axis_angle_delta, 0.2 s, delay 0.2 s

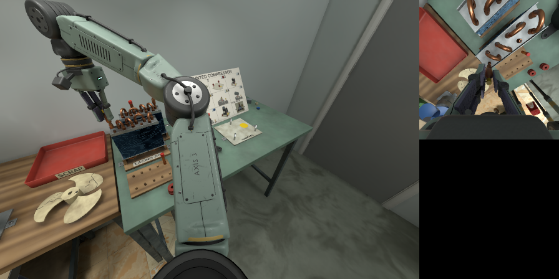R 714 276 248, 0 1 -100, -28 -96 -1, 14. Base. Head -9 39. Camera 241 -13 483, 77 -12 -63, -15 -99 0

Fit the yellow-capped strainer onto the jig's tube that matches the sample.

position: 0.1 -0.1 -0.3; gripper: 1.1
